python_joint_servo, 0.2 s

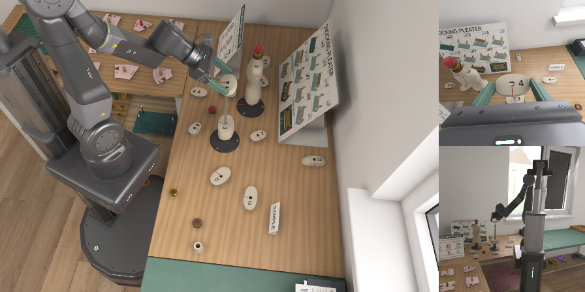R joints -72 10 128 -80 36 -63, 311 322 329, 69 27 -67, 36 -93 0, 77. Torso joints 502. Base. Camera 634 -337 1096, -25 48 -84, 88 47 1
arm.servo_j([-1.259, 0.175, 2.226, -1.389, 0.627, -1.105])
arm.gripper.move(0.077)
torso.move(0.502)
base.move(0.000, 0.000, 0.000)

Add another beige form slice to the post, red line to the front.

arm.servo_j([-1.245, 0.201, 2.244, -1.457, 0.612, -1.033])
arm.gripper.move(0.068)
